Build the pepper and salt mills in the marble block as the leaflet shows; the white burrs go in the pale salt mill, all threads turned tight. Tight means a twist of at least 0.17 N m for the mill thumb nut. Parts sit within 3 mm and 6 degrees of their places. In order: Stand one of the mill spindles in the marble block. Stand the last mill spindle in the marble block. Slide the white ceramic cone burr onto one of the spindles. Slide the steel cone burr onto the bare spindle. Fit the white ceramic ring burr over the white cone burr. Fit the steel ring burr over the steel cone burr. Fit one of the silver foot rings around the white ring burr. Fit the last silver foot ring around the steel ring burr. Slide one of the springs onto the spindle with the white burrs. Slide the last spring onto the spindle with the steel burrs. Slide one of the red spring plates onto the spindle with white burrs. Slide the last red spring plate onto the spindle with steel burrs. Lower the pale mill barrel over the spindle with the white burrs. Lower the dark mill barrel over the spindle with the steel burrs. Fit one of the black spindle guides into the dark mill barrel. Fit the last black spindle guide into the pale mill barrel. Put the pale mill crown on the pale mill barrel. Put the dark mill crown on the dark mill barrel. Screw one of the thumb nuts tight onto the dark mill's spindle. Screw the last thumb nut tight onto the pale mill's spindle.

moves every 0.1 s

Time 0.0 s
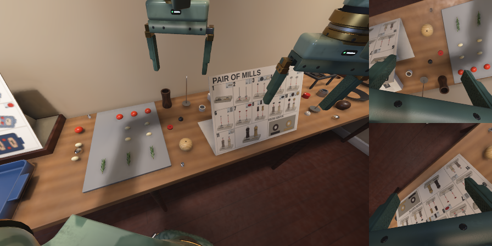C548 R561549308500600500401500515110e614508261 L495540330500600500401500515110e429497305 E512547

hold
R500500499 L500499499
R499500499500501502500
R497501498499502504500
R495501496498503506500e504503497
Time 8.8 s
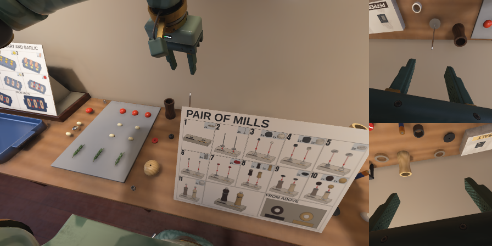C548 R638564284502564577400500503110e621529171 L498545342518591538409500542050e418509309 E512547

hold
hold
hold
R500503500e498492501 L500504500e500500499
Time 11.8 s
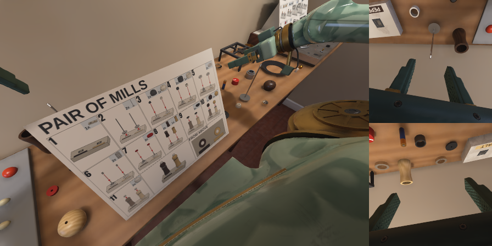C553 R547562369442564550435500424110e621515284 L414543296482591537410500456050e389501213 E461553

R505504500500499500460 L499505501501501501500
R510509500500498500460 L497512502503502501500
R520517501500497500475 L494523503505504502500
R528524501500495500500 L491533505507505503500
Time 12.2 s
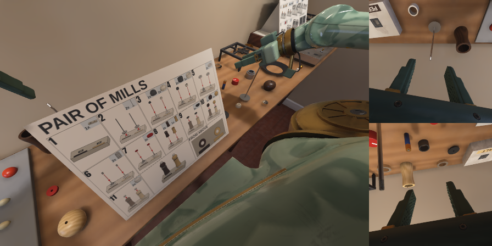C553 R552567369441564548437500422050e622520282 L412548297481589542409500459050e387505212 E461553

R533530498500494500500 L490541506509506503500
R535535495500493500500 L490545507511507504500
R535537492500493500500 L490546507511508504500
R534537489500493499500 L492547507511508503500
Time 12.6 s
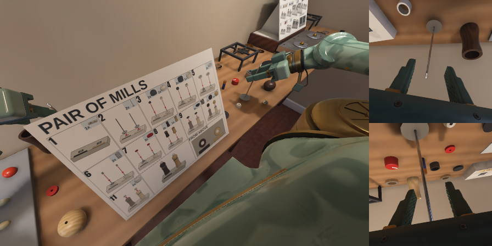C553 R567581368435564542445500416050e625533277 L408567301481581556405500469050e380522209 E461553

R531535488500493499500 L495547507512507503500
R527531489500494499500 L497547506512507503500
R519523492 L499544506511506502500
R511514495499498500500 L501538505510506501500
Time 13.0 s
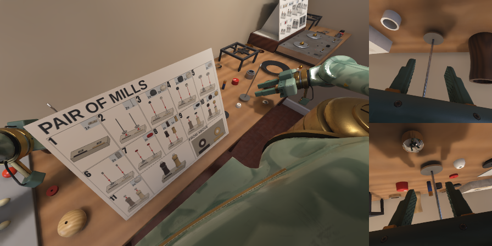C553 R578594363433564537453500412050e626541274 L407588303485570570402500479050e377540204 E461553

R506506497 L501528503507504501500e500523494
L501517502504502501500
L501507501
R500500500 L500501500501500500500
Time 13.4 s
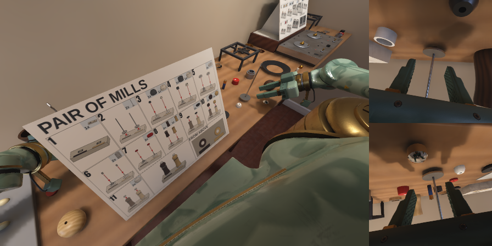C553 R580596363432564535454500411050e626542274 L407596304487565575401500483050e377547203 E461553

hold
hold
R499499499500502500500
R498497498500505500500
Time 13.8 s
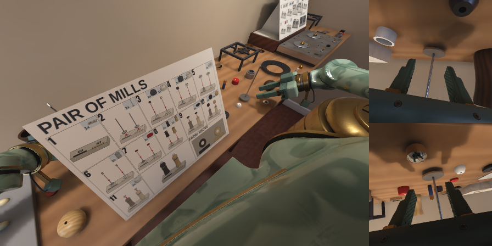C553 R579596362433564537452500412050e626541273 L407596304487564575402500483050e377547202 E461553

R497496495500510500500
R496495493500514500500
R495494493500517500500
R495494493500518500500
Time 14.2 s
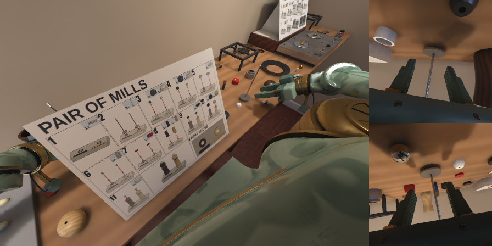C553 R577593360443564551434500425050e626535267 L407596304487564575402500483050e377547203 E461553

R495495494500515500500
R495497497500511500472
R492503505500506500500
R488509513500503500500
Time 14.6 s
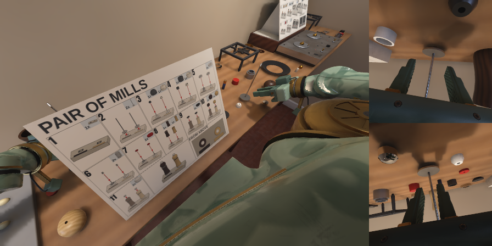C553 R574594361451564558424500435022e625525268 L407596305487564575402500483050e377547203 E461553

R487512516
R487512516 L500500500
R490510513
R492507509
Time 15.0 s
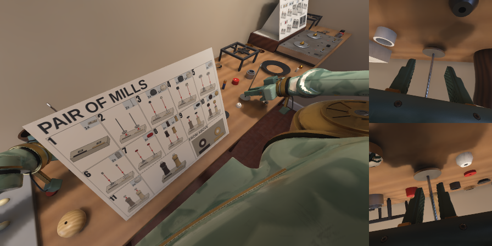C553 R569599367451564558423500436022e624524280 L407596304487564575402500483050e377547203 E461553

R496503505
R499501501
hold
hold
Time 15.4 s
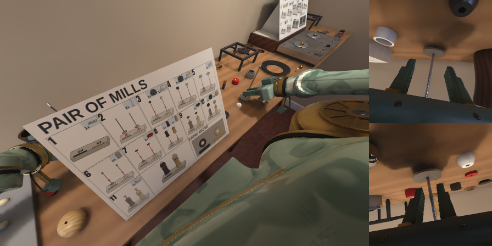C553 R568599368451564559423500436022e623523283 L407596304487564575402500483050e377547203 E461553

R500499500500500500478
hold
hold
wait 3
R500494499 L496498494500499500500
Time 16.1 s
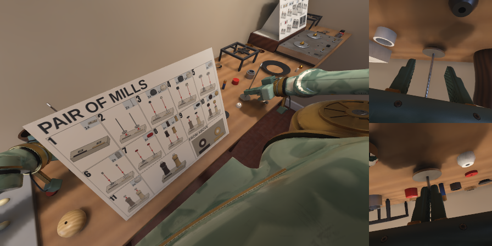C553 R568599368451564559423500436004e623523283 L407596304487564575402500483050e377547203 E461553

R500487499 L491496488500497500500
R499480499 L482493477500493500500
R498476499501499500500 L473490469500489500500
R490479500501496500500 L466489464500487500500
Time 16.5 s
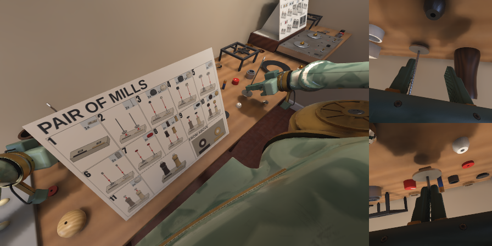C553 R568592367451564558424500436004e623519280 L400593295479564574404500473050e376546193 E461553

R481485500500493500500 L462488463500487500500e501490459
R469487501500489500500 L462489465500487500500e503489461
R460486501500486500500 L465490470500488500500
R454485501500484501500 L474493478500492500500
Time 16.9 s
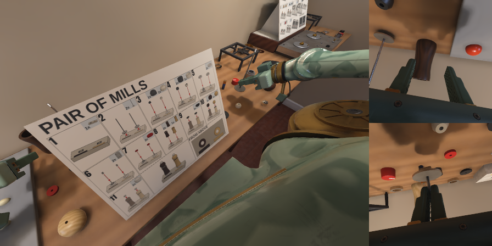C553 R555586368443565550434500425004e622519285 L384589280466564569411500455050e377543176 E461553

R450484500500482501500 L484495486500495500500
R450483500501482500500 L493497494
R452483500501483500500
R455484500500484501500
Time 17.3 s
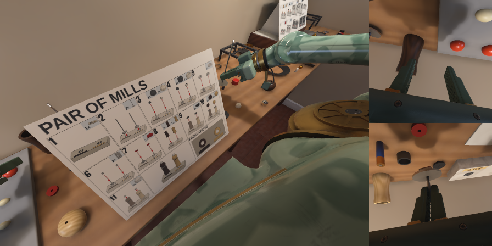C553 R534579368432565534456500410004e618524298 L380587277463564567413500451050e378542172 E461553

R459486499500485501500
R471490499500489501500
R483494500500494500500
R492496500500497500500 L500499499
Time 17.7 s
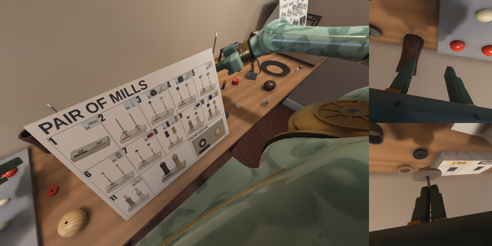C553 R520575368427564521472500404004e614529308 L380587277463564567413500451050e378542172 E461553

R498498499
hold
hold
B500499500
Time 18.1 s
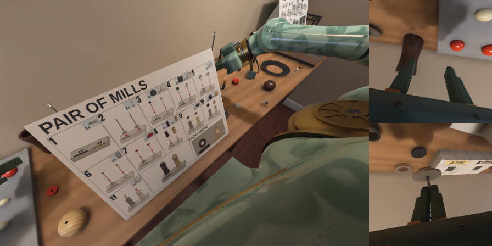C553 R520575367426564520473500404004e614529309 L380587277463564567413500451050e378542172 E461553

B500492501
B501480501
B501469502
B501461502
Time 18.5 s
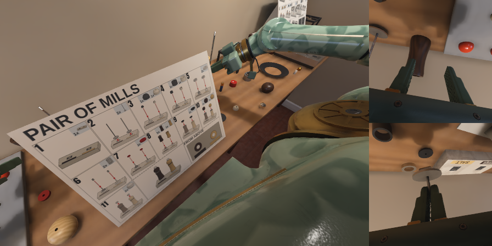C553 R520575368427565521473500404004e616529310 L380588277463564567413501451050e381542173 E461553

B501458502
B501462502
B500471502
B500483501
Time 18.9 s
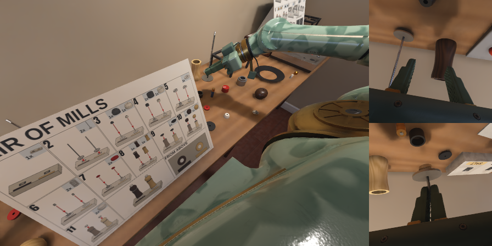C554 R520575367426564520473499404004e613529308 L380587276463564567413500451050e378542171 E461553

hold
hold
hold
hold
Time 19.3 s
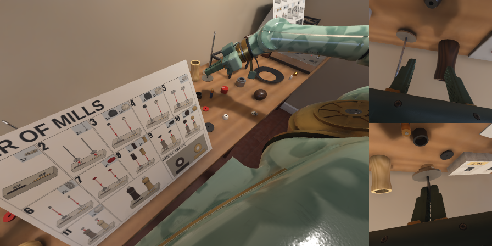C553 R520575368426565521473500404004e614529309 L380587277463564567413500451050e379542172 E461553

hold
hold
hold
R495500497500498500500
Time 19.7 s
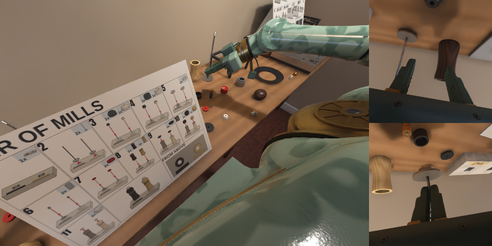C553 R520575367426564521473500404004e614529308 L380587277463564567413500451050e379542172 E461553

R489500494500495500500
R479500490500491500500
R470501486500487500500
R463501483500484500500
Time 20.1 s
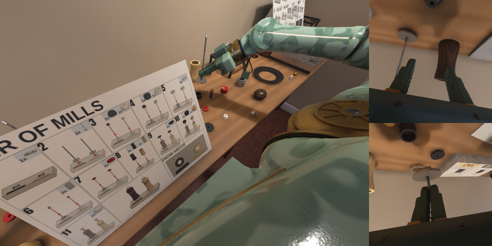C553 R513575364425565513483500402004e610533314 L380587277463564567413500451050e378542172 E461553

R460502482500483500500
R459502481500482501500
R459501481501482501500
R459501482501483500500
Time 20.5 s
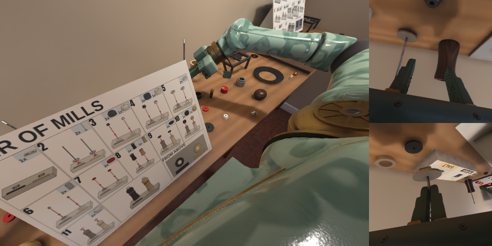C553 R494577355424564490512500401004e599541326 L380587277463564567413500451050e378542172 E461553

R459502483500483500500
R460502485500483500500
R461503487500483500500e457514523
R462504489500482501500
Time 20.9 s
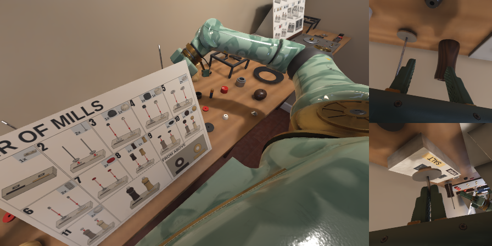C553 R476578349429564471538499407004e581549337 L380587277463564567413500451050e378542172 E461553

R463505492501482501500
R463508495501483500500
R465511497501484500500
R471512498501487500500
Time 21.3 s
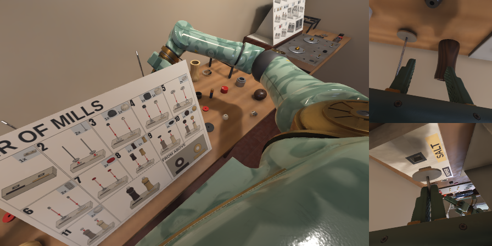C553 R460582346439564453561500421004e559555343 L380587277463564567413500451050e379542172 E461553

R478511499500490500500
R487511500500494500500
R495511500
R499507500
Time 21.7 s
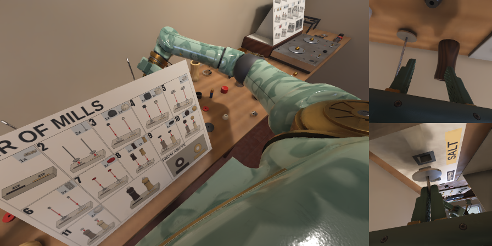C553 R453587346445564447569500428004e549557344 L380587277463564567413500451050e379542172 E461553

hold
hold
hold
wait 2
R502498500
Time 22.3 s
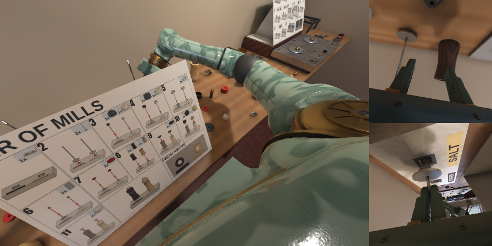C553 R453588346444564447569500427004e549557344 L380587277463564567413500451050e379542172 E461553

hold
hold
hold
R500503499500499500500
R501506499
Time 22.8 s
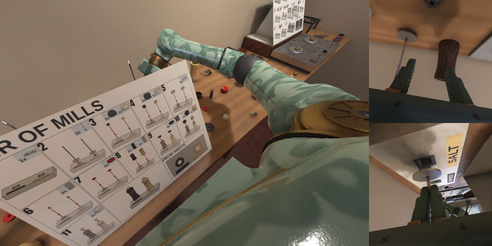C553 R454589346445564447569500428004e549558344 L380587277463564567413500451050e379542172 E461553

R501508499500499500500
R501508499
R501507499
R501504499
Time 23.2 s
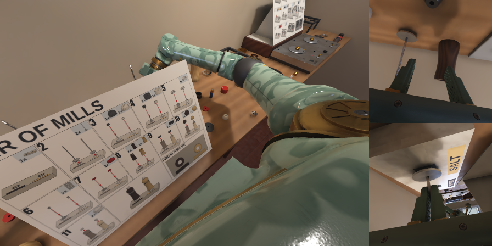C553 R454592346445564446570500428004e549559343 L380587277463564567413500451050e379542172 E461553

R500501499
R500500499
hold
hold
R501502500 L502501502499501499500
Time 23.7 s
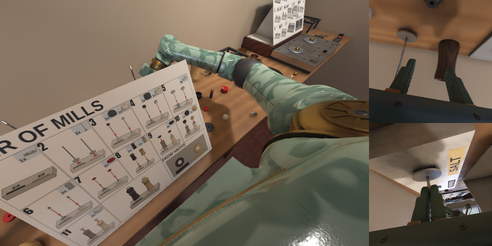C553 R454592345445564446570500428004e549560343 L380587277463565567413500451050e379542172 E461553

R500504500 L505502506497503499500
L509505513495506498500
L513507517493508497500
L517508518492508496500
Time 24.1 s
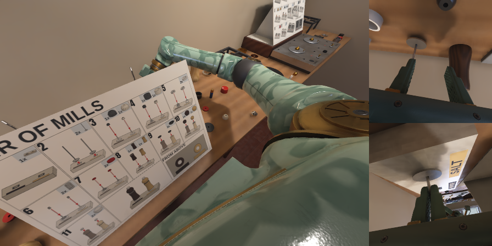C553 R454594346445564446570500428004e549560343 L383590282470570565409500458050e377541178 E461553

L519508516493508497472
L514507514495506498500
L507507513497503499500
L501509515
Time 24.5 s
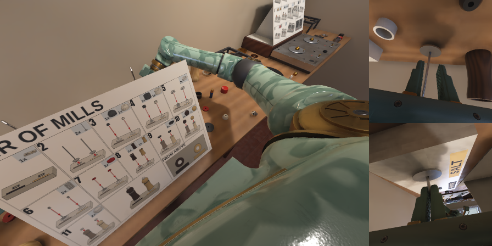C553 R454594346445564446570500428004e549560343 L389594290478576561406500467022e376541188 E461553

L496512518499501500500
L494511518
L495510515500500500500
L496507512
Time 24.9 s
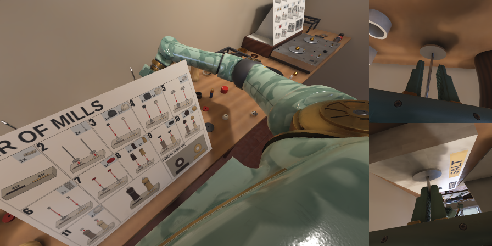C553 R454594346445564446570500428004e549560343 L386599297479577560406500467022e376544195 E461553

L497505510e501500509
L498503505
hold
hold
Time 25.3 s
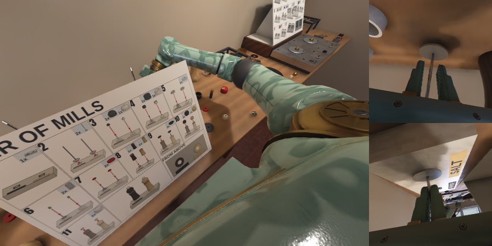C553 R454594346445564446570500428004e548560343 L385600299479577560406500467022e377544198 E461553

L501499500500500500478
L501499500
hold
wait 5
L501498499
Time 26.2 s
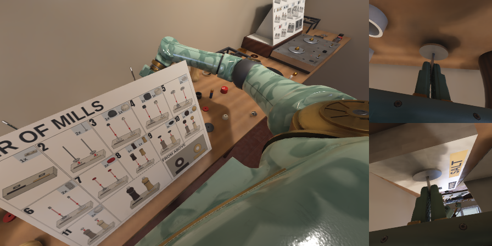C553 R454594346445564446570500428004e548560343 L385600299479577560406500467005e377544198 E461553

hold
hold
hold
R501500499500500500520
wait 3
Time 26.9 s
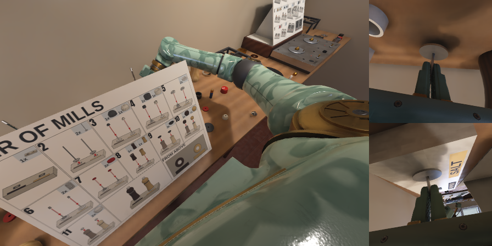C553 R454594346445564446570500428004e549560343 L386600299479577560406500467005e377544198 E461553

hold
hold
hold
hold
R503498502 L500496499
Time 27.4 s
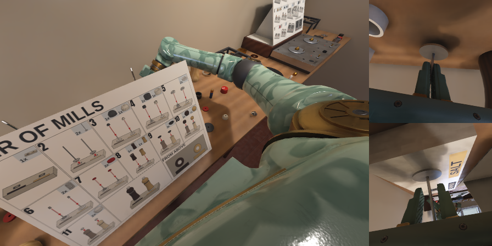C553 R454594346445564446570500428024e549560343 L386600299479577560406500467005e377544198 E461553

R507496506 L500489499
R512493512 L501481500
R518491517 L502475501500501500500
R522488516500500500525 L503477502500504500500
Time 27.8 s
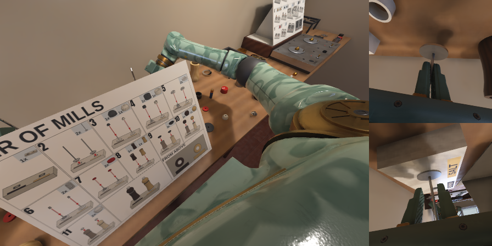C553 R460591352445564446570500428024e551559343 L386592299480577561405500468005e376541198 E461553

R522486509501502500500 L505485504500508500500
R525482502501504499500 L509490507501513500500
R532476498501505498500e536483498 L514492510501516500500
R538470497502506498500 L518492511500518500500
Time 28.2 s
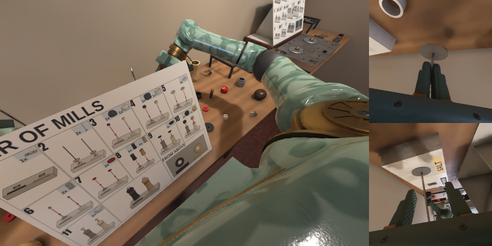C553 R472582353443566452565500424049e563554343 L391588303492577564401500488005e377539198 E461553

R541469496502506498500 L521492511500519500500
R543469495501507497500 L522492511500519500500
R545470495501507497500 L522492511500519500500
R543474496501507497500 L523492511501519500500
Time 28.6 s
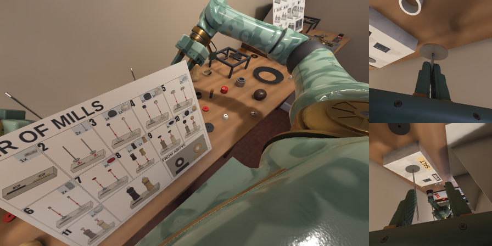C553 R491569352441570460556501417049e582545338 L400585308511577563401500517005e377538203 E461553

R539481497501507497500 L524493511501519500500e503498516
R533489497501507497500 L524494510500519500500
R527499499501507497500 L523493510500519500500
R525509498501507497500 L523493510500519500500
